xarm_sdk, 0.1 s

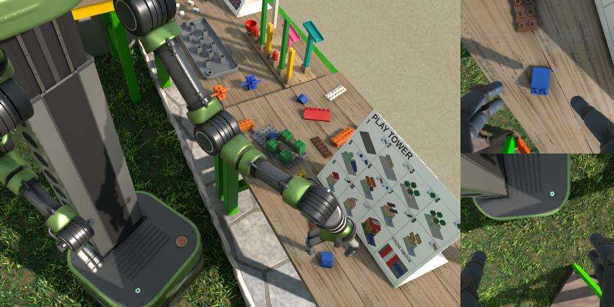R 73 -222 644, 0 0 -100, 100 0 0, 126, tips 0 -75 146, 12 74 147, -12 74 147. L 730 171 836, -1 0 -100, 88 47 -1, 85, tips 0 52 146, 12 -51 147, -12 -51 147. Base. Camera 823 -417 1942, -37 50 -79, 80 60 0
right.set_servo_cartesian([72.7, -222.2, 644.2, -179.9, -0.1, 90.0])
right.set_gripper_position(850)
right.move_thumb(0.0, -74.9, 145.6)
right.move_index(11.5, 73.7, 146.7)
right.move_middle(-11.5, 73.7, 146.7)
left.set_servo_cartesian([730.1, 171.0, 835.7, -179.7, -0.1, 117.7])
left.set_gripper_position(575)
left.move_thumb(0.0, 51.7, 145.7)
left.move_index(11.5, -50.7, 146.5)
left.move_middle(-11.5, -50.6, 146.7)
base.move(0.0, 0.0, 0.0)

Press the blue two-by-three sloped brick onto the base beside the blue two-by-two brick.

right.set_servo_cartesian([72.6, -222.2, 644.2, -180.0, -0.1, 90.0])
right.move_index(11.5, 73.6, 146.8)
right.move_middle(-11.5, 73.6, 146.7)
left.set_servo_cartesian([735.7, 168.7, 833.7, -179.9, 0.2, 117.2])
left.set_gripper_position(580)
left.move_thumb(0.0, 52.5, 145.4)
left.move_index(11.5, -51.0, 146.5)
left.move_middle(-11.5, -51.0, 146.7)
base.move(0.1, 0.1, 0.0)
